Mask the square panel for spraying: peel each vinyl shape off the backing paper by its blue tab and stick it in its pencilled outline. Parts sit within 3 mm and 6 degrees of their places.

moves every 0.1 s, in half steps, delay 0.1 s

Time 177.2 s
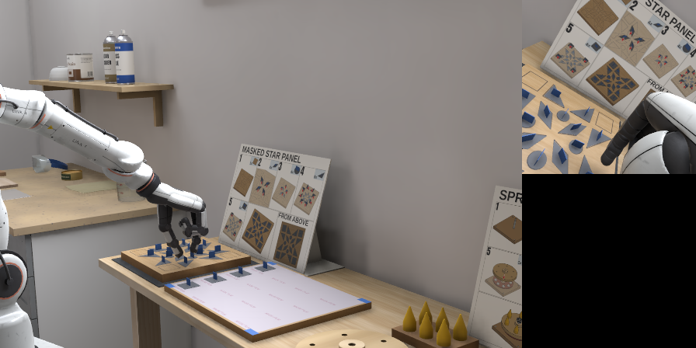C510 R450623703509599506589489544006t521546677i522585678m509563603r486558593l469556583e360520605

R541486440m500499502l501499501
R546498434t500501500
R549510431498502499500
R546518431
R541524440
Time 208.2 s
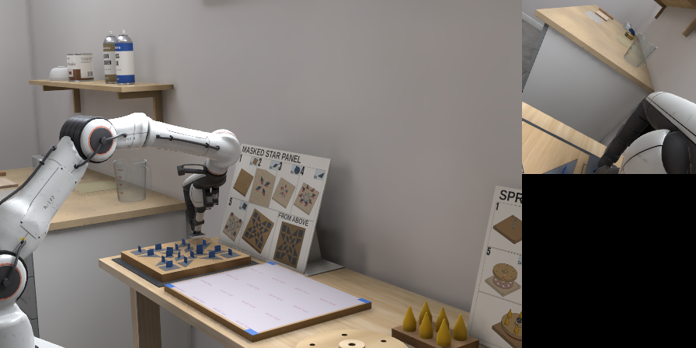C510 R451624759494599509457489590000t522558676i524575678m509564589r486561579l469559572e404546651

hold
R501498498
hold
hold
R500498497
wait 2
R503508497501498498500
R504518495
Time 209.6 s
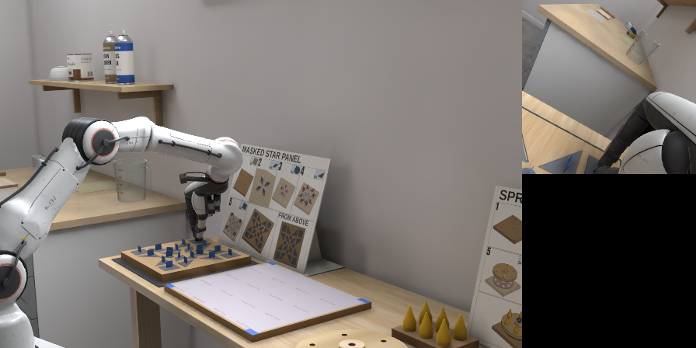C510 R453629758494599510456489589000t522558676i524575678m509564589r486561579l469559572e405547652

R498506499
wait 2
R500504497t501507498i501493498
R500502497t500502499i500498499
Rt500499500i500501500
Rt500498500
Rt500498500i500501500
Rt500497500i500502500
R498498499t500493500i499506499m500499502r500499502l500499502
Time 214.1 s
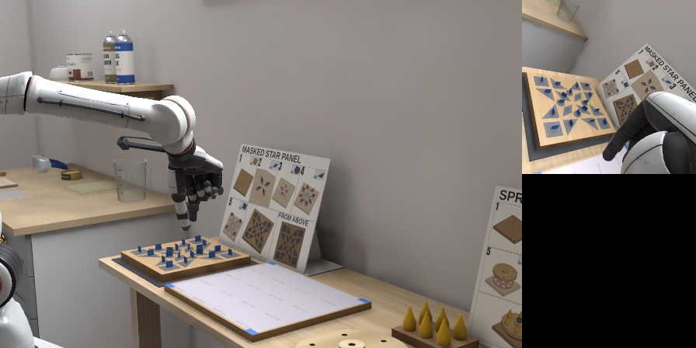C510 R457594660501599511523489597020t521538677i522595678m509562606r486557593l469556584e352520605

hold
Ri500501500
hold
hold
hold
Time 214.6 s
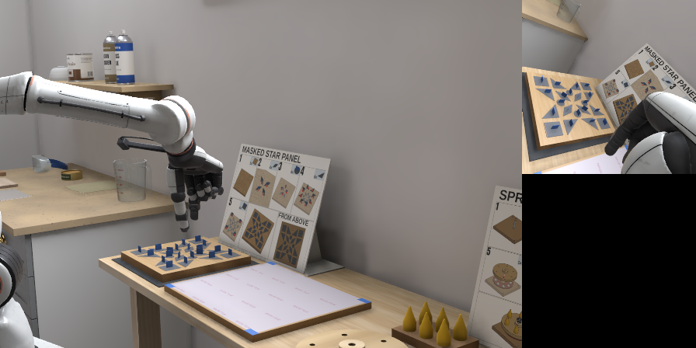C510 R457594660501599511523489597030t521531677i522602678m509562605r486557593l469556584e352520605

hold
hold
hold
hold
hold
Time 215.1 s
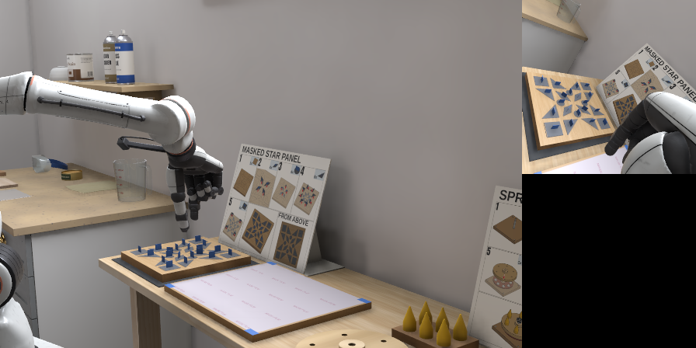C510 R457594660501599511523489597030t521531677i522602678m509562605r486557593l469556584e352520605

done
